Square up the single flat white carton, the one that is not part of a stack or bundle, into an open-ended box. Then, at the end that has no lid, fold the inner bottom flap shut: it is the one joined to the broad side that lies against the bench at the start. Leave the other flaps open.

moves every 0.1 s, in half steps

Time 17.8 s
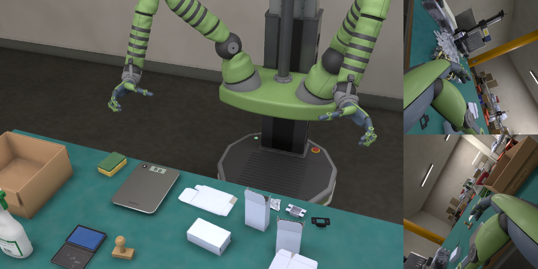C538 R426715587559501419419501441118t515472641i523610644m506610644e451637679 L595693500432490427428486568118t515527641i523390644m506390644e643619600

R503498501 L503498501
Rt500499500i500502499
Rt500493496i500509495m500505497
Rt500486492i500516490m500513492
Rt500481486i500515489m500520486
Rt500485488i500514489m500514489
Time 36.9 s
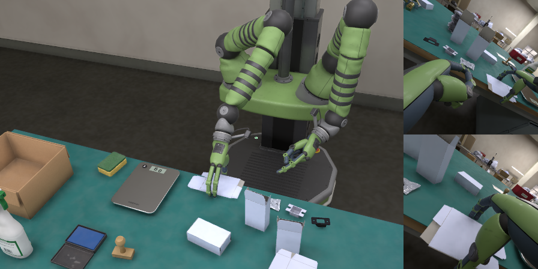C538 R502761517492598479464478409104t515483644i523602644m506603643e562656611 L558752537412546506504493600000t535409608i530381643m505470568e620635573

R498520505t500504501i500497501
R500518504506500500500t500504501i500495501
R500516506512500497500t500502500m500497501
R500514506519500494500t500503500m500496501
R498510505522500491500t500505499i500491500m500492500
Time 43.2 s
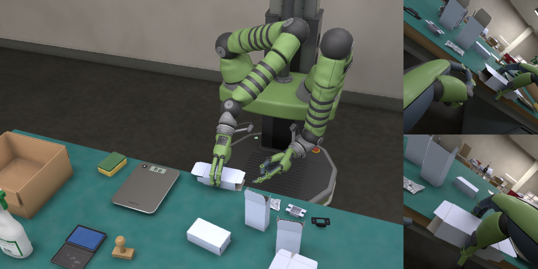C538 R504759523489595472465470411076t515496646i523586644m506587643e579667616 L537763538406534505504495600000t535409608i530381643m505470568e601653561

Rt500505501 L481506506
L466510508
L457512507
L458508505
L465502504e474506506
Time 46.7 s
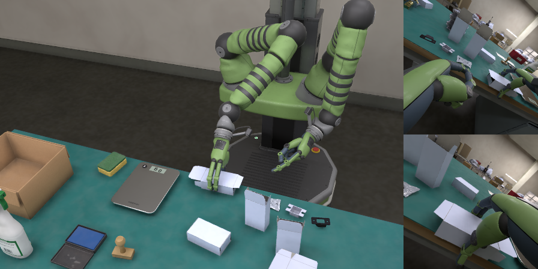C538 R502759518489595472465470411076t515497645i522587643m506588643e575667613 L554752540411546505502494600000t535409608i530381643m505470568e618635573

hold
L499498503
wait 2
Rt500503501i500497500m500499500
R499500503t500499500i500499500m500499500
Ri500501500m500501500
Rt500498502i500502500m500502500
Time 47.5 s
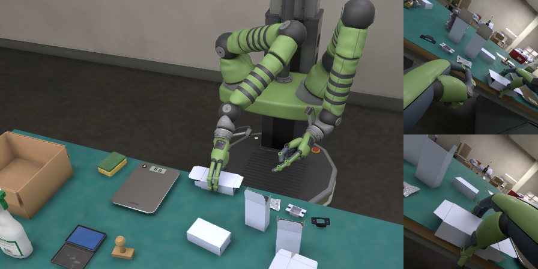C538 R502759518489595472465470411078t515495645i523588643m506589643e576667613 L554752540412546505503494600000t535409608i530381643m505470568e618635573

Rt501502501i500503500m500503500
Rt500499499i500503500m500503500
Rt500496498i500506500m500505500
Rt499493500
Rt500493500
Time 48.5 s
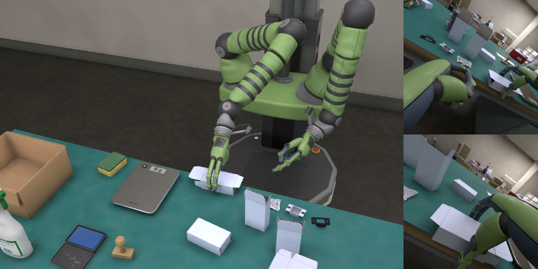C538 R502756518488595471465468412101t515483643i523598643m506598643e575666614 L554752540412546505503494600000t535409608i530381643m505470568e618635573

R496458491492500501500t500498500i500503500m500504500
R494468485492500501500t500496499i500503501
R490478481t500497498i500503500m500503500
R487488475496500502500t500498499
R487494469t500499500i500501500
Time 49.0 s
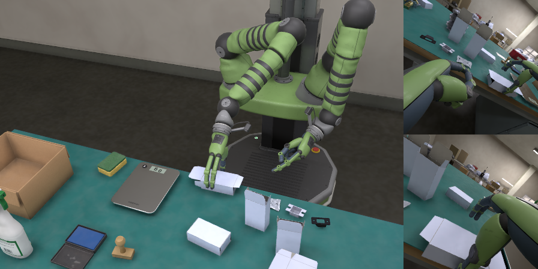C538 R500750513487593467465464413108t515480642i523602644m506602643e575665614 L554752540412546505503494600000t535409608i530381643m505470568e618635573

R485498465498500501500m500501500
R484498463
R484498463496500502500
R484496463i500501500e473506477
R486496467
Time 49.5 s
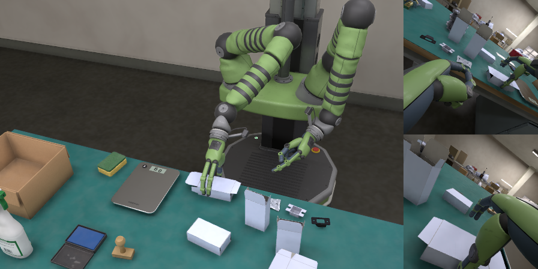C538 R497750505486593466466463414109t515479643i523603644m506603643e571667610 L554752540412546505503494600000t535409608i530381643m505470568e618635573

R486496473
R490498481
R495498487
hold
hold
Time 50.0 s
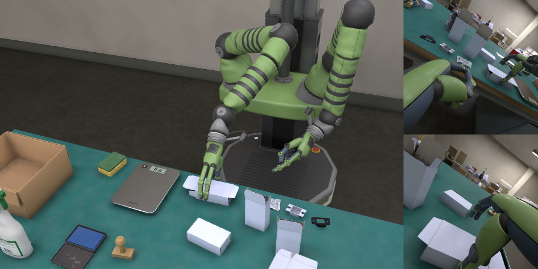C538 R496750501486593465466463414109t515479643i523604644m506603643e567667607 L554752540412546505503494600000t535409608i530381643m505470568e618635573

hold
R500494506498500501500t500498500i500501500m500502501
R503488512496500502500t500497499i500502499m500503500
R506482519494498502500i500503500m500503500
R509476527494500502500t501498499i500503500m500503500
R511468537494500502500t501498499i500503500m500503500
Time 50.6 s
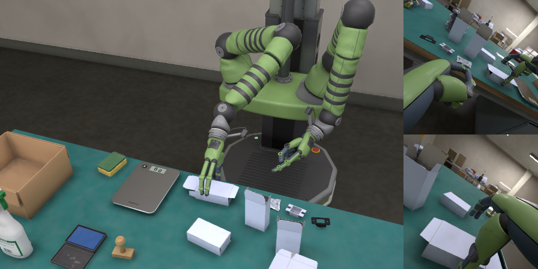C538 R497747504485592463467460415116t515476642i523607644m507607644e570668609 L554752540412546505503494600000t535409608i530381643m505470568e618635573

R517458545494500500500t500496499i500504500m500505500
R520448557492500501500
R523440564493500503500t499500500i500499500m499500500
R524438568493500503500t500497499i500502499m500502499
R524440568494500502500t500496498i500503498m500503498e536462565
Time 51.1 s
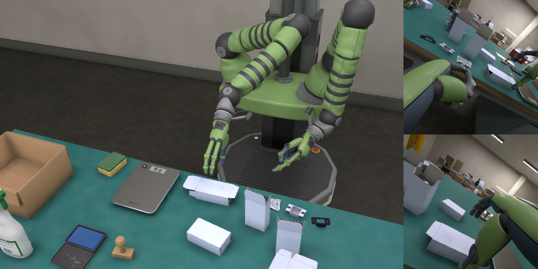C538 R501736516483589458467455417118t515472641i523610643m506611643e580664619 L554752540411546505503494600000t535409608i530381643m505470568e618635573

R520450557496500502500e525464554 Le494500502
R515464541e517472541
R508478525498500501500i500501500m500501500e509484522
hold
hold
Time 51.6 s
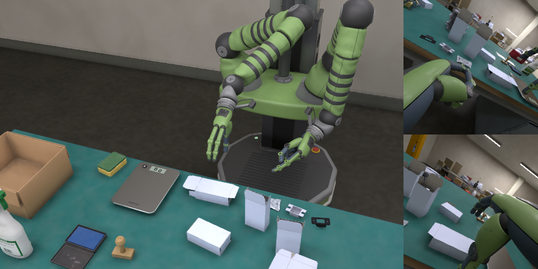C538 R504730522483588456468453418118t515469639i523614642m506614642e584659628 L554752540412546505503493600000t535409608i530381643m505470568e617635573

hold
hold
hold
hold
hold
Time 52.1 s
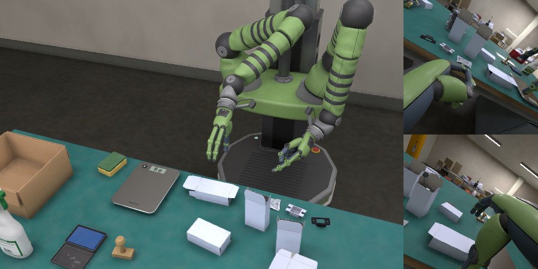C538 R504730522483588456468453418118t515469639i523614642m506614642e584659628 L554752540412546505503494600000t535409608i530381643m505470568e617635573

hold
hold
hold
hold
hold
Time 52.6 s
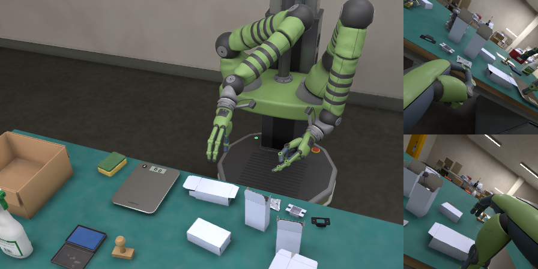C538 R504730522483588456468453418118t515469639i523614642m506614642e584659628 L554752540412546505503494600000t535409608i530381643m505470568e617635573

done
